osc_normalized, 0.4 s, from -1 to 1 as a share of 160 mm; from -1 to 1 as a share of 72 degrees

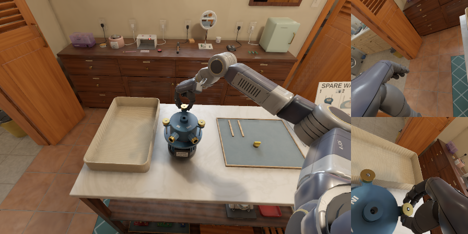R 586 -146 203, 0 0 -100, 70 72 0, 19, tips 15 28 124, 24 62 125, 6 62 125, -9 40 63, -21 39 57. L 378 441 308, 0 0 -100, -94 -35 0, 96, tips 15 12 123, 21 -106 124, 4 -106 125, -13 -107 122, -28 -104 102. Base. Head -12 45. Camera 100 -4 638, 70 -15 -70, -21 -98 1

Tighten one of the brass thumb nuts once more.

[-0.003, 0.000, -0.003, -0.001, -0.001, -0.224, 0.93, 0.000, 0.000, 0.000, 0.000, -0.006, 0.000, 0.000, 0.000, 0.000, -0.001, -0.001, -0.025, -0.003, 0.002, -0.011, 0.000, 0.000, 0.000, 0.000, 0.000, 0.000, -1.00, 0.000, 0.000, 0.000, 0.000, 0.000, 0.000, 0.000, 0.000, 0.000, 0.000, 0.000, 0.000, 0.000, 0.000, 0.000, 0.000, 0.000, 0.000, 0.000, 0.000]
